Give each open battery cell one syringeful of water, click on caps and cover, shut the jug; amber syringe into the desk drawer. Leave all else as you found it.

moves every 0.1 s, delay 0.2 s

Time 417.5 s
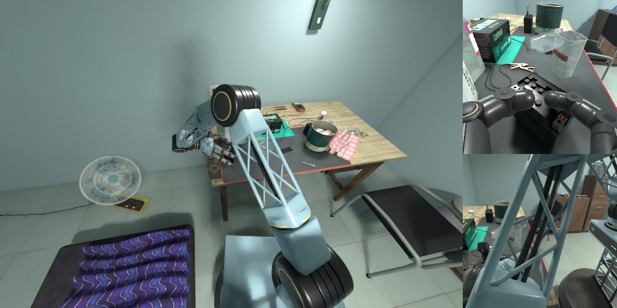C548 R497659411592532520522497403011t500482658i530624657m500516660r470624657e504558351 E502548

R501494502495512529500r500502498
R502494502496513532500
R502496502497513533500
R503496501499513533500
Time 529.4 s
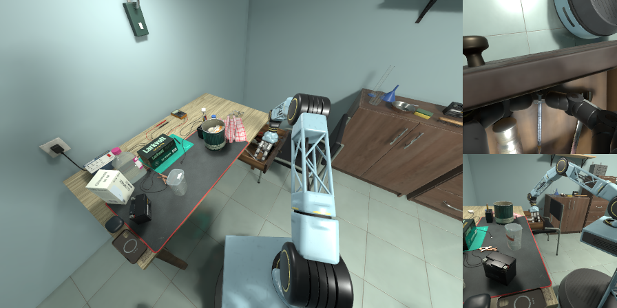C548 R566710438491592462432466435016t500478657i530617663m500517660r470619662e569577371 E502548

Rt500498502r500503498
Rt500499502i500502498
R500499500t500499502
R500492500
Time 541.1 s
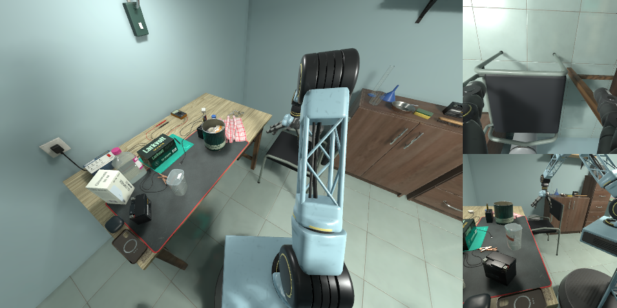C548 R591670438499600501417499556152t500409676i530625657m500590678r470624658e557539346 E502548

Rt500499500
hold
hold
hold
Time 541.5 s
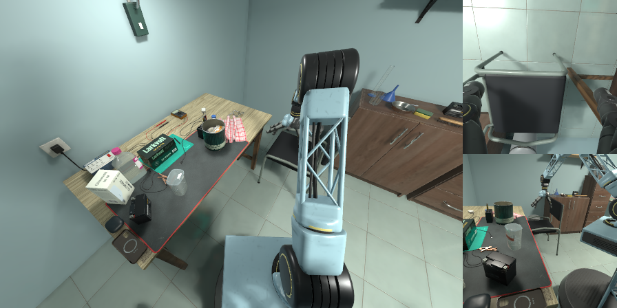C548 R591670438499600501417499556152t500407676i530625657m500590678r470624658e557539346 E502548

hold
hold
hold
hold
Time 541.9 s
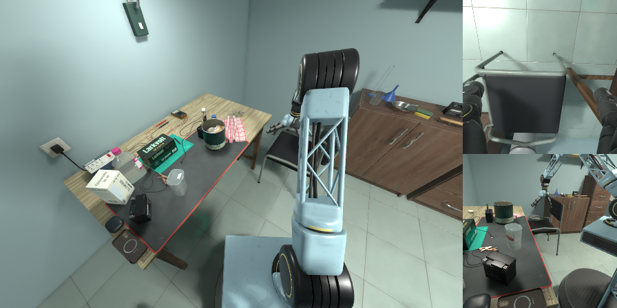C548 R591670438499600501417499556152t500407676i530625657m500590678r470624658e557539346 E502548

done
